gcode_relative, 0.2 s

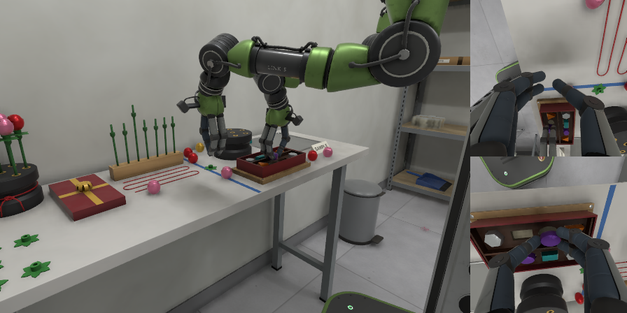R 409 28 66, 6 8 -100, 26 96 9, 24, tips 0 -21 145, 12 20 147, -12 20 146. L 493 236 121, -4 2 -100, 88 -48 -4, 11, tips 0 15 145, 12 -13 146, -12 -14 147. Base. Camera 63 819 334, 50 -81 -31, -85 -52 -1

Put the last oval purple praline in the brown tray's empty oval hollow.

T1 G91 G1 X-0.3 Y0.0 Z0.0 A0.0 B0.0 C0.0 S9.0
T2 G91 G1 X0.0 Y0.0 Z0.0 A0.0 B0.0 C0.0 S11.4
